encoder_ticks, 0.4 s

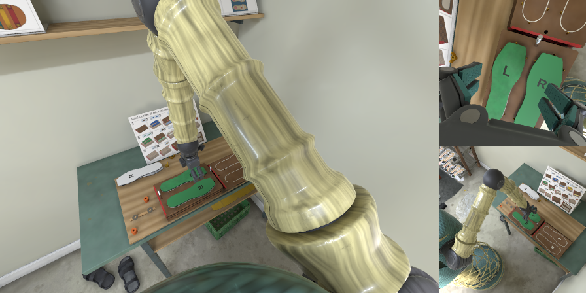R joints 128 -11 0 113 19 -2 74, 713 -169 151, 23 -7 -97, -97 -13 -23, 112. Torso joints 790. Base. Camera 125 -36 844, 67 -32 -67, -43 -90 0
3510,1926,2048,3333,2262,2022,2885,112,790,0,0,2048

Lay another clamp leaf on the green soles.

3493,2056,2027,3469,2167,2376,2882,112,789,0,0,2048
